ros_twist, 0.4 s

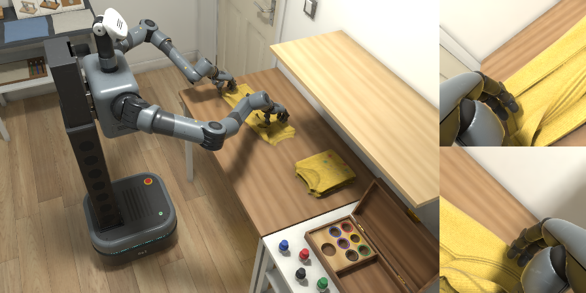R 735 -171 34, 8 1 -100, 99 15 8, 49, tips 17 14 124, 26 79 124, 6 79 125, -15 78 121. L 615 118 32, 10 1 -99, -98 -15 -10, 48, tips 17 -14 124, 26 -79 124, 6 -79 125, -15 -78 121. Base. Camera -90 -1329 1300, 29 63 -72, 92 -40 3

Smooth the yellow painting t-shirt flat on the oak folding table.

right_twist: {linear: {x: 0.014, y: 0.002, z: 0.003}, angular: {x: 0.02, y: -0.13, z: 0.00}}
right_gripper: {position: 0.047}
right_thumb: {thumb_x: 0.000, thumb_y: 0.000, thumb_z: 0.000}
right_index: {index_x: 0.000, index_y: -0.001, index_z: -0.003}
right_middle: {middle_x: 0.000, middle_y: 0.000, middle_z: 0.000}
right_ring: {ring_x: 0.000, ring_y: 0.000, ring_z: 0.000}
left_twist: {linear: {x: 0.013, y: 0.000, z: 0.001}, angular: {x: 0.00, y: -0.12, z: 0.00}}
left_gripper: {position: 0.047}
left_thumb: {thumb_x: 0.000, thumb_y: 0.000, thumb_z: 0.000}
left_index: {index_x: 0.000, index_y: 0.000, index_z: 0.000}
left_middle: {middle_x: 0.000, middle_y: 0.000, middle_z: 0.000}
left_ring: {ring_x: 0.000, ring_y: 0.000, ring_z: 0.000}
cmd_vel: {linear: {x: 0.000, y: 0.000}, angular: {z: 0.000}}
